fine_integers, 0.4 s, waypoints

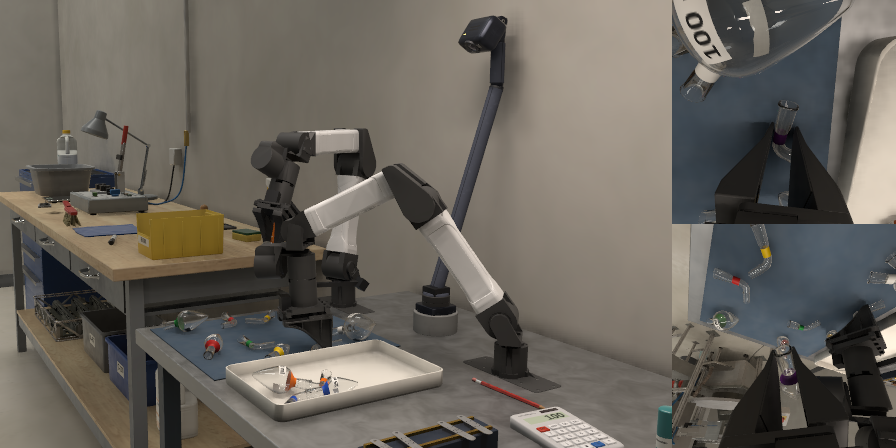R 315 -198 1030, 40 22 -89, -67 73 -12, 18. L 291 8 865, -5 3 -100, 26 96 1, 23. Camera 1057 1299 1331, -51 -85 -14, -85 52 1
31487,-19820,102994,-10059,24703,811,1837,29069,790,86542,-4105,-30592,-296,2311

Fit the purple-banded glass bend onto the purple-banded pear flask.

31493,-19822,102999,-10060,24703,812,1446,29046,538,86529,-4087,-30605,-147,878
